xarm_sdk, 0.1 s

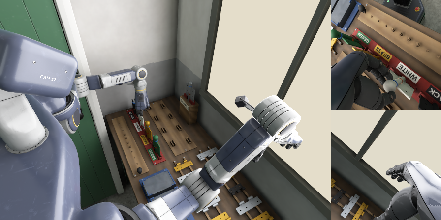R 582 -198 1259, 0 0 -100, 100 0 0, 96, tips 15 -12 123, 21 106 124, 4 106 125, -13 107 122, -28 104 102. L 468 463 990, 19 36 -91, 42 81 41, 18, tips 14 -28 125, 24 -62 126, 6 -61 125, -10 -43 56, -22 -42 51. Base. Camera 111 -338 1749, 42 63 -66, 83 -55 0
right.set_servo_cartesian([581.6, -198.3, 1258.7, -179.9, 0.2, 90.0])
right.set_gripper_position(850)
right.move_thumb(15.0, -12.1, 123.1)
right.move_index(21.1, 105.7, 124.2)
right.move_middle(4.0, 106.3, 125.3)
right.move_ring(-12.5, 106.7, 121.6)
right.move_little(-28.1, 104.4, 102.2)
left.set_servo_cartesian([468.3, 463.1, 989.7, 156.0, 0.2, 152.5])
left.set_gripper_position(163)
left.move_thumb(14.3, -28.1, 124.5)
left.move_index(23.8, -62.3, 126.2)
left.move_middle(6.0, -60.7, 125.4)
left.move_ring(-10.2, -42.7, 55.7)
left.move_little(-22.2, -42.0, 50.6)
base.move(0.0, 0.0, 0.0)

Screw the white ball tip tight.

right.set_servo_cartesian([581.3, -198.1, 1258.8, -179.9, 0.1, 90.0])
right.move_thumb(14.9, -12.0, 123.1)
left.set_servo_cartesian([468.4, 464.3, 988.6, 156.1, 0.2, 142.0])
left.set_gripper_position(35)
left.move_thumb(14.3, -32.1, 123.5)
left.move_index(23.8, -59.3, 125.2)
left.move_middle(6.0, -59.7, 124.4)
left.move_ring(-10.6, -42.2, 56.3)
left.move_little(-21.8, -42.1, 50.5)
base.move(0.1, 0.0, 0.0)
